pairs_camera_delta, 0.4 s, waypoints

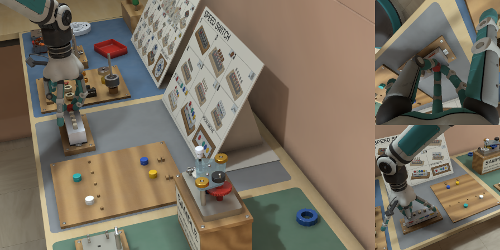R -319 -54 1672, 6 86 50, 96 -19 21, 13, tips 0 -14 146, 105 -34 136, 8 11 146, -10 14 146, -107 -35 134. Camera 1642, -6 -86 -50

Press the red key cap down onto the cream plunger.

position x=+1 y=+10 z=+7 rotation rx=-0.1 ry=+0.3 rz=-0.4 grip=-13 thumb thumb_x=+0 thumb_y=+21 thumb_z=-13 index index_x=-6 index_y=+1 index_z=+5 middle middle_x=-11 middle_y=-16 middle_z=-12 ring ring_x=+11 ring_y=-15 ring_z=-11 little little_x=+10 little_y=+3 little_z=+7
